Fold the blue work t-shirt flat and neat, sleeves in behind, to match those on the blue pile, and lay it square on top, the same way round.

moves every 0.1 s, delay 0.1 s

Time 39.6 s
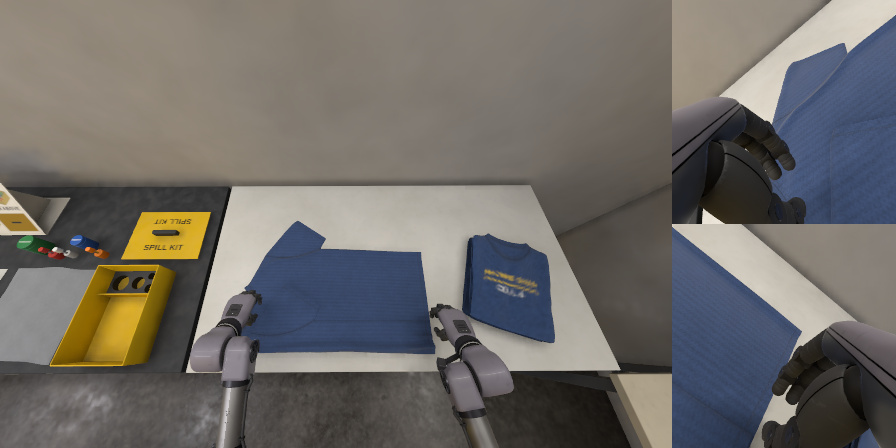C563 R579693267500600503498497600027t515527624i522569625m505569625r487571622l467572609e580636162 L435693276500600503498503400031t515476624i523429625m505429625r487428622l467428610e451646173 E500563

R502502527 L511501540
R502502527499500500500 L511500539500501500500
R502502527 L512501539500502500500
R501502528 L511501540
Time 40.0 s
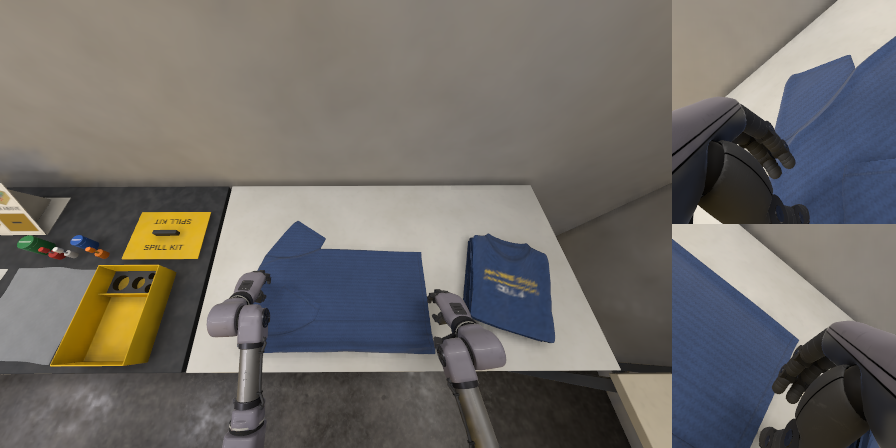C563 R579694278500600502498498600032t515524624i523570625m505570625r487571622l467572609e578643173 L440693292500600502496502400034t515477624i523428626m505429625r487428622l467428610e455651191 E500563

R500503528 L510501540500501500500
R501504528 L511502540500501500500
R502505531 L511504542500502500500
R502505532499500500500 L512504543500502500500
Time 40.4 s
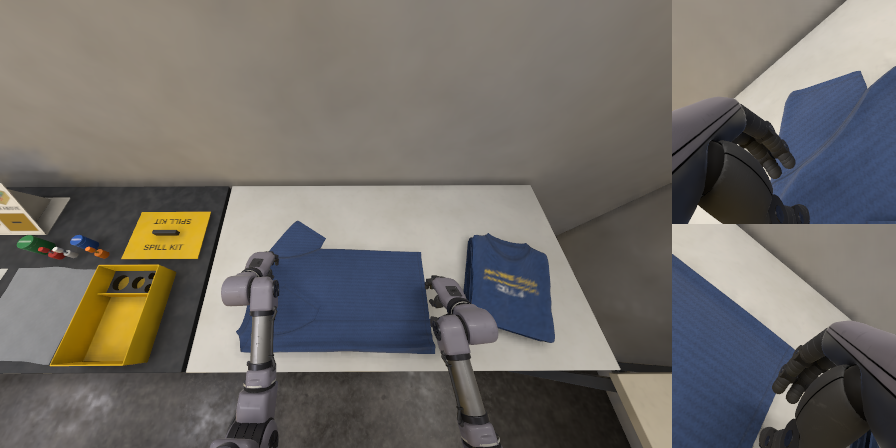C563 R580696290500600502498498600032t515524624i523570625m505570625r487571622l467572609e576648186 L444694309500600502494502400034t515477624i523428626m505429625r487428622l467428610e458652208 E500563

R501506533 L512505544500502500500
R501506534 L512506544500502500500
R501507533 L511507543500502500500
R501508531 L510507541
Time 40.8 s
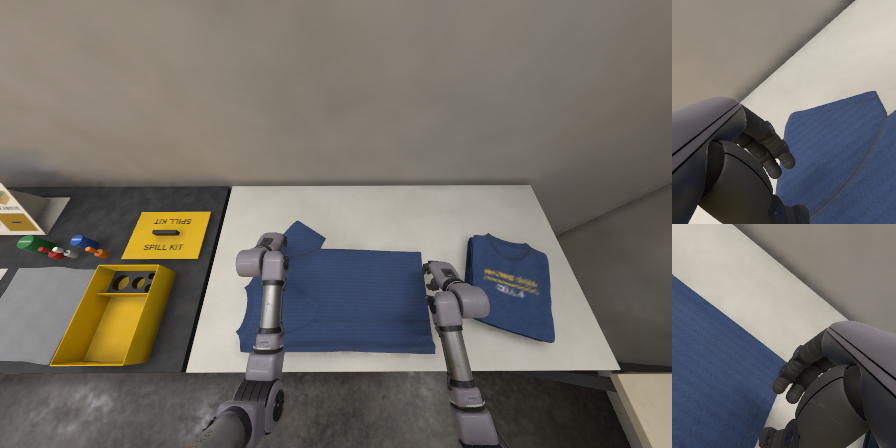C563 R580698304500600500498500600032t515524624i523570625m505570625r487571622l467572609e573651200 L449697328500600501491501400034t515477624i523428626m505429625r487428622l467428610e458649226 E500563

R501508529500500500500 L510509538500501500500
R501508526 L509509534500502500500
R501508524 L508509530
R501509519500500500500 L506509526
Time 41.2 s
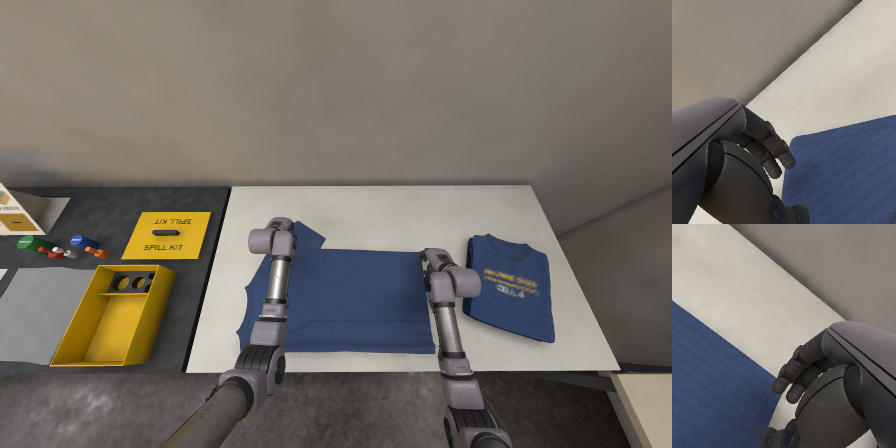C563 R580702316500600500498500600032t515524624i523570625m505570625r487571622l467572609e570652213 L453700343500600500488500401034t515477624i523428626m505429625r487428622l467428610e458644242 E500563

R501509515 L505509521
R501509511 L504510516
R500509508 L503511513
R500510506 L502512511
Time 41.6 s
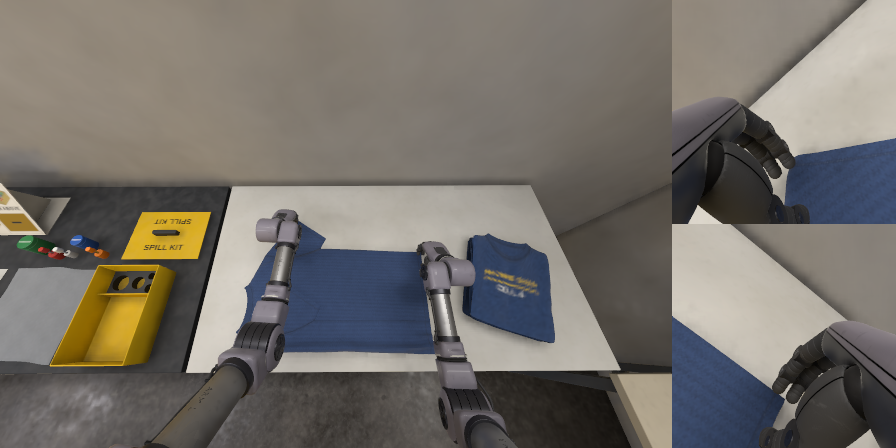C563 R581705321500600500498500600032t515524624i523570625m505570625r487571622l467572609e569651218 L454704351500600500488500401034t515477624i523428626m505429625r487428622l467428610e457640249 E500563

R500511505 L502512510
R501511505 L502512508
R501510504 L501512507
R500509502 L500511504
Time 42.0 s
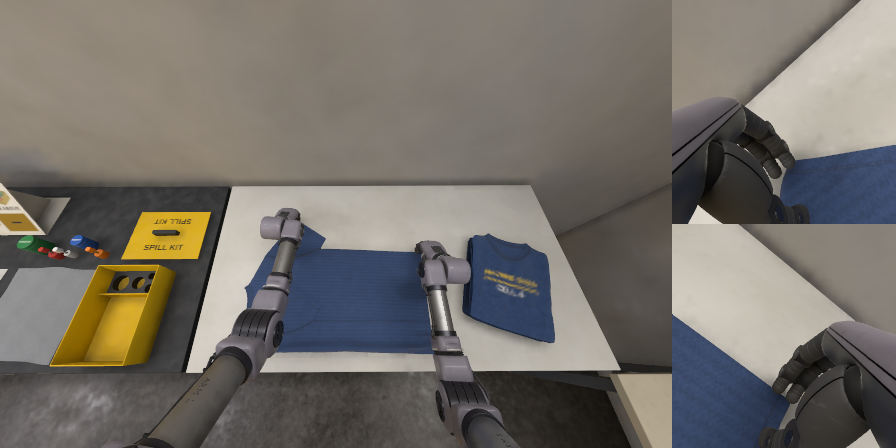C563 R581710324500600500498500600032t515524624i523570625m505570625r487571622l467572609e568651221 L455710356500600500488500401034t515477624i523428626m505429625r487428622l467428610e456635257 E500563

R500509501 L500509502
R500508500 L500508500
R500507500 L500508500
R500506500 L500507500
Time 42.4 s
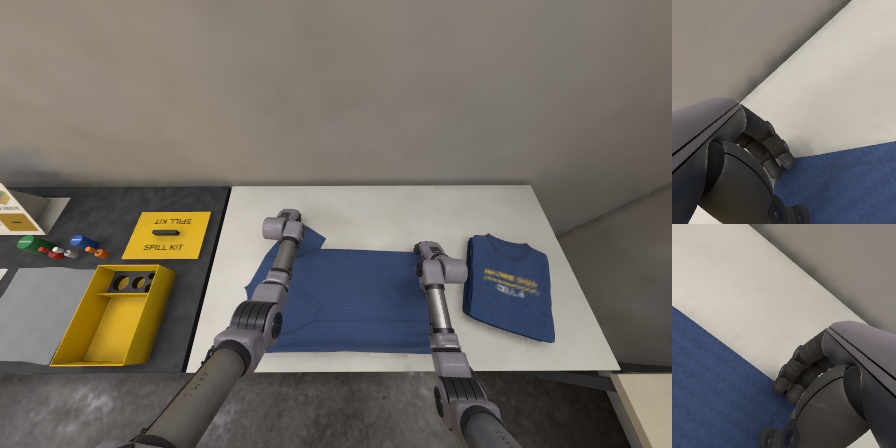C563 R581713324500600500498500600032t515524624i523570625m505570625r487571622l467572609e568651222 L455713357500600501488501401034t515477624i523428626m505429625r487428622l467428610e456634259 E500563

R500506500 L500505500
R500504500 L500504500
R500503500 L500504500
R500503500 L500503500
